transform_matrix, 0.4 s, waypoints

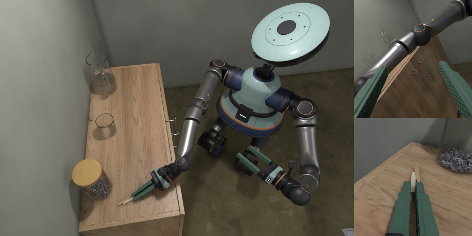R 805 -161 12, 87 -39 -30, -40 -91 0, 7. L 439 113 129, -23 -97 -7, -88 24 -40, 80. Camera 938 129 917, -49 -34 -80, -59 81 1
right matrix: 0.273 -0.404 0.873 0.805 -0.122 -0.915 -0.385 -0.161 0.954 -0.001 -0.299 0.012; gripper: 0.007
left matrix: -0.406 -0.884 -0.231 0.439 0.031 0.239 -0.970 0.113 0.913 -0.401 -0.070 0.129; gripper: 0.080

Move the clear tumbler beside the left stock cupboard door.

right matrix: 0.262 -0.532 0.805 0.789 -0.161 -0.846 -0.508 -0.187 0.952 0.003 -0.307 0.010; gripper: 0.000
left matrix: -0.405 -0.885 -0.231 0.439 0.031 0.239 -0.970 0.113 0.914 -0.401 -0.070 0.129
